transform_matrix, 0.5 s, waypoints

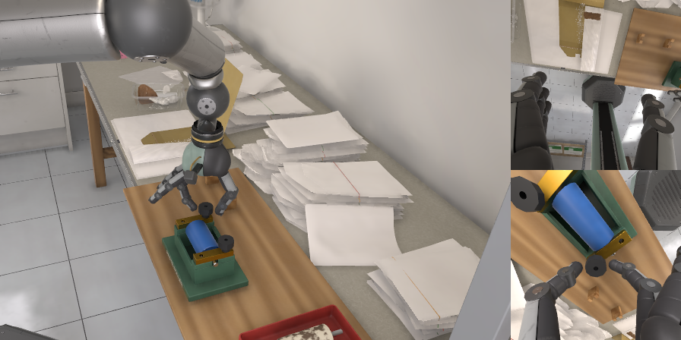R 521 -238 113, -1 -1 -100, -77 64 0, 37, tips 0 -28 145, 23 102 129, 0 26 147, -23 102 129. L 544 134 321, 0 0 -100, 0 -100 0, 126, tips 0 76 145, 23 -74 147, 0 -74 147, -23 -74 147. Base. Camera 174 -1005 726, 43 73 -53, 88 -48 6
right matrix: -0.637 -0.771 -0.009 0.521 -0.771 0.637 -0.013 -0.238 0.016 -0.001 -1.000 0.113; gripper: 0.037; thumb: 0.000 -0.028 0.145; index: 0.023 0.102 0.129; middle: 0.000 0.026 0.147; ring: -0.023 0.102 0.129
left matrix: 1.000 0.000 -0.002 0.544 0.000 -1.000 0.001 0.134 -0.002 -0.001 -1.000 0.321; gripper: 0.126; thumb: 0.000 0.076 0.145; index: 0.023 -0.074 0.147; middle: 0.000 -0.074 0.147; ring: -0.023 -0.074 0.147
base: 0.000 0.000 0.000

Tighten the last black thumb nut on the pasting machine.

right matrix: 0.370 -0.929 -0.003 0.522 -0.929 -0.370 -0.011 -0.239 0.009 0.007 -1.000 0.113; gripper: 0.031; thumb: 0.000 -0.025 0.145; index: 0.023 0.103 0.129; middle: 0.000 0.023 0.147
left matrix: 1.000 0.000 -0.002 0.544 0.000 -1.000 0.001 0.133 -0.002 -0.001 -1.000 0.320
